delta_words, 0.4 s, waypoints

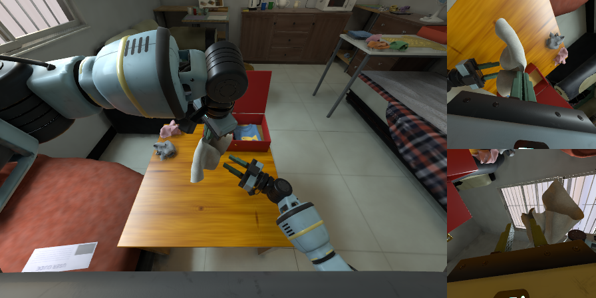R 22 474 333, -85 -16 50, -51 0 -86, 34. L -43 306 313, -22 94 27, -57 -35 75, 2. Base. Head 0 50. Camera 1226, 0 77 64, 100 0 0

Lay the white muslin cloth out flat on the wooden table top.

R left 3 away 2 tipaway 0 L right 0 open 1 B500500500
